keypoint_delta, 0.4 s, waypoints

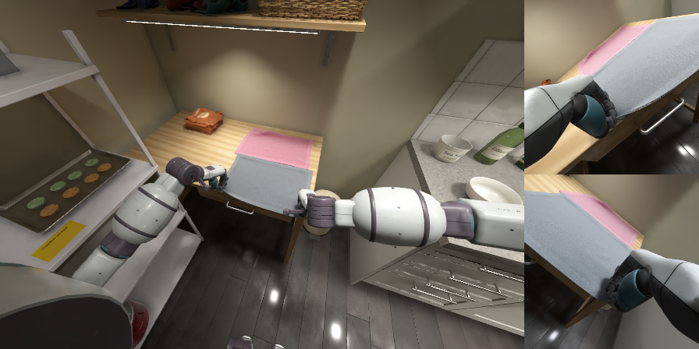R 170 667 386, 0 100 3, 15 -3 99, 0, tips 22 53 150, 29 68 152, 6 72 153. L -202 667 519, 1 100 3, -49 3 -87, 0, tips 23 -54 149, 30 -68 152, 6 -72 152. Base. Head 12 48. Camera 1507, 0 74 67, 100 0 0

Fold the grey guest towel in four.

R501502505500501498500501498t502517493i500488495m500493498 L502501504t502486495i499510496m500506498 B500500500
